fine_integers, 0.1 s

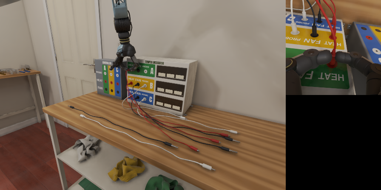R 789 239 1064, 26 3 -96, -11 99 0, 4, tips 0 -15 158, 30 125 157, 0 13 159, -30 124 158. Camera 39 -326 1222, 81 49 -33, 53 -85 3
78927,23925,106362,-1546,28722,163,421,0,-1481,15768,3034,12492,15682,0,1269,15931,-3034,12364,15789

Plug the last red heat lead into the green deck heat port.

80061,24047,106747,-1586,28601,213,0,0,472,14406,3034,12661,15512,0,-1779,13673,-3034,12704,15530
